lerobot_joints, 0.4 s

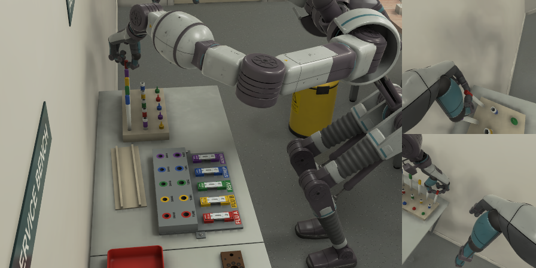R joints 143 52 -73 121 80 -97 66, 659 -160 283, 0 0 -100, 100 0 0, 119, tips 21 -14 152, 30 130 154, 6 130 155. L joints 136 39 -91 94 87 -57 17, 847 45 134, 4 -3 -100, -75 66 -5, 1, tips 24 -41 133, 27 -70 136, 9 -54 87. Torso joints 284. Camera 792 1739 1014, -10 -82 -57, -99 11 1
{"right_j1.pos": 142.9, "right_j2.pos": 52.3, "right_j3.pos": -73.5, "right_j4.pos": 120.7, "right_j5.pos": 79.7, "right_j6.pos": -96.5, "right_j7.pos": 66.2, "right_grip.pos": 100, "right_thumb_x.pos": 21.3, "right_thumb_y.pos": -13.6, "right_thumb_z.pos": 151.9, "right_index_x.pos": 29.9, "right_index_y.pos": 129.6, "right_index_z.pos": 153.6, "right_middle_x.pos": 5.8, "right_middle_y.pos": 130.3, "right_middle_z.pos": 154.5, "left_j1.pos": 135.8, "left_j2.pos": 39.1, "left_j3.pos": -90.6, "left_j4.pos": 94.1, "left_j5.pos": 87.3, "left_j6.pos": -56.5, "left_j7.pos": 16.9, "left_grip.pos": 1, "left_thumb_x.pos": 24.1, "left_thumb_y.pos": -40.7, "left_thumb_z.pos": 133.2, "left_index_x.pos": 27.3, "left_index_y.pos": -69.7, "left_index_z.pos": 135.6, "left_middle_x.pos": 9.0, "left_middle_y.pos": -54.4, "left_middle_z.pos": 87.4, "t1.pos": 283.9}

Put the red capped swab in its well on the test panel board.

{"right_j1.pos": 143.2, "right_j2.pos": 52.1, "right_j3.pos": -73.3, "right_j4.pos": 120.6, "right_j5.pos": 80.0, "right_j6.pos": -96.8, "right_j7.pos": 66.2, "right_grip.pos": 100, "right_thumb_x.pos": 21.2, "right_thumb_y.pos": -13.5, "right_thumb_z.pos": 151.9, "right_index_x.pos": 30.0, "right_index_y.pos": 129.5, "right_index_z.pos": 153.6, "right_middle_x.pos": 5.7, "right_middle_y.pos": 130.2, "right_middle_z.pos": 154.5, "left_j1.pos": 140.9, "left_j2.pos": 39.9, "left_j3.pos": -89.2, "left_j4.pos": 93.9, "left_j5.pos": 92.0, "left_j6.pos": -60.8, "left_j7.pos": 15.7, "left_grip.pos": 0, "left_thumb_x.pos": 24.9, "left_thumb_y.pos": -45.3, "left_thumb_z.pos": 131.5, "left_index_x.pos": 28.0, "left_index_y.pos": -65.3, "left_index_z.pos": 133.8, "left_middle_x.pos": 9.0, "left_middle_y.pos": -54.5, "left_middle_z.pos": 81.2, "t1.pos": 280.8}
